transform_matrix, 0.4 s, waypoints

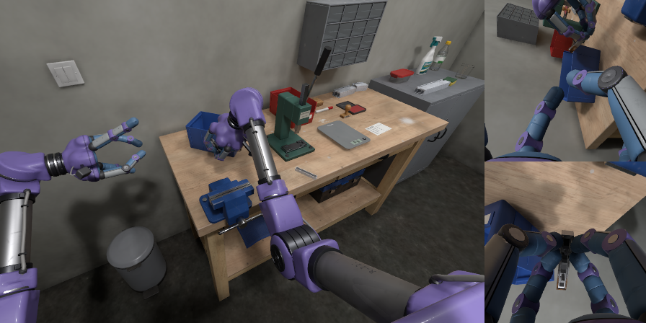R 761 -142 140, 43 26 -87, 17 92 36, 13, tips 0 -17 176, 16 6 176, 3 16 176, -15 -5 175. L 708 116 244, 29 -94 -18, -86 -18 -47, 12, tips 0 16 179, 143 0 161, 0 -16 179, -145 0 159. Camera 100 -25 658, 72 -23 -65, -30 -95 0
right matrix: -0.888 0.173 0.425 0.761 0.304 0.916 0.262 -0.142 -0.344 0.363 -0.866 0.140; gripper: 0.013; thumb: 0.000 -0.017 0.176; index: 0.016 0.006 0.176; middle: 0.003 0.016 0.176; ring: -0.015 -0.005 0.175
left matrix: -0.411 -0.863 0.293 0.708 -0.293 -0.179 -0.939 0.116 0.863 -0.472 -0.180 0.244; gripper: 0.012; thumb: 0.000 0.016 0.179; index: 0.143 0.000 0.161; middle: 0.000 -0.016 0.179; ring: -0.145 0.000 0.159

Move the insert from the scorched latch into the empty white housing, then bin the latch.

right matrix: -0.839 -0.351 0.415 0.770 -0.169 0.894 0.414 -0.082 -0.517 0.278 -0.810 0.149; gripper: 0.000; thumb: 0.001 0.006 0.160; index: -0.013 -0.018 0.154; middle: -0.011 -0.013 0.155; ring: 0.012 0.017 0.156
left matrix: -0.411 -0.863 0.293 0.715 -0.293 -0.179 -0.939 0.105 0.863 -0.472 -0.180 0.236; index: 0.147 0.000 0.156; middle: 0.000 -0.017 0.179; ring: -0.146 0.000 0.158
